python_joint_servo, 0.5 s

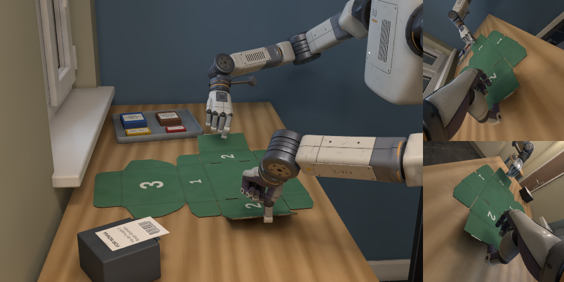R joints 35 56 -47 95 101 -64 -77, 491 -239 29, 14 10 -98, -5 99 9, 29, tips 15 17 107, 16 78 108, 6 43 74, -10 40 66, -22 39 60. L joints 30 65 -50 108 100 -52 -70, 439 231 27, 14 -9 -99, -3 99 -10, 29, tips 15 -17 106, 16 -78 107, 6 -44 74, -10 -40 66, -22 -39 60. Torso joints 741. Base. Camera 620 1270 579, -6 -94 -35, -100 7 0
right.servo_j([0.606, 0.980, -0.818, 1.661, 1.756, -1.109, -1.348])
right.gripper.move(0.029)
right.move_thumb(0.015, 0.017, 0.107)
right.move_index(0.016, 0.078, 0.108)
right.move_middle(0.006, 0.043, 0.074)
right.move_ring(-0.010, 0.040, 0.066)
right.move_little(-0.022, 0.039, 0.060)
left.servo_j([0.517, 1.129, -0.870, 1.877, 1.740, -0.914, -1.216])
left.gripper.move(0.029)
left.move_thumb(0.015, -0.017, 0.106)
left.move_index(0.016, -0.078, 0.107)
left.move_middle(0.006, -0.044, 0.074)
left.move_ring(-0.010, -0.040, 0.066)
left.move_little(-0.022, -0.039, 0.060)
torso.move(0.741)
base.move(0.000, 0.000, 0.000)

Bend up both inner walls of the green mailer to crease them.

right.servo_j([0.544, 1.046, -0.791, 1.852, 1.831, -1.003, -1.250])
right.gripper.move(0.024)
right.move_thumb(0.016, 0.020, 0.104)
right.move_index(0.016, 0.078, 0.107)
right.move_middle(0.006, 0.044, 0.075)
right.move_little(-0.021, 0.039, 0.060)
left.servo_j([0.570, 1.064, -0.825, 1.842, 1.858, -0.997, -1.267])
left.gripper.move(0.026)
left.move_thumb(0.014, -0.019, 0.105)
left.move_little(-0.021, -0.039, 0.059)
torso.move(0.740)
